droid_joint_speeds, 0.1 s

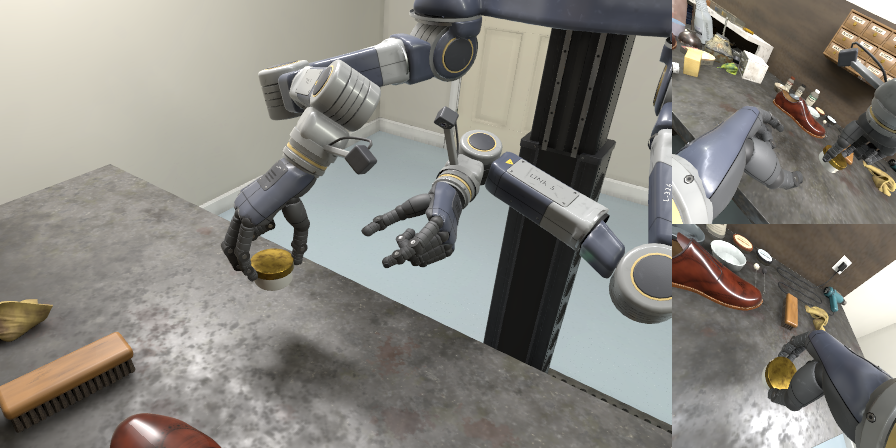R joints 29 82 -75 85 43 -96 74, 600 -168 110, 1 0 -100, 89 -45 0, 49, tips 16 14 124, 24 77 125, 5 79 125, -10 41 57, -22 41 52. L joints 4 49 -86 107 -27 -103 152, 486 -71 119, 76 -54 -37, -60 -80 -7, 48, tips 15 -3 124, 15 -90 125, 6 -43 75, -10 -40 66, -22 -39 60. Torso joints 616. Camera 991 253 525, -66 -53 -53, -62 78 0

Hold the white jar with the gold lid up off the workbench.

[-0.20, 0.05, 0.01, 0.41, 0.05, -0.67, 0.78, 0.64, 0.000, 0.000, 0.000, 0.000, 0.000, 0.000, 0.000, 0.000, 0.000, 0.003, 0.017, -0.007, -0.006, 0.017, -0.016, -0.95, -0.41, 0.71, -0.95, -0.76, 0.10, 0.76, 0.50, 0.000, 0.000, 0.000, 0.000, 0.000, 0.000, 0.000, 0.000, 0.000, 0.000, 0.000, 0.000, 0.000, 0.000, 0.000, 0.008]
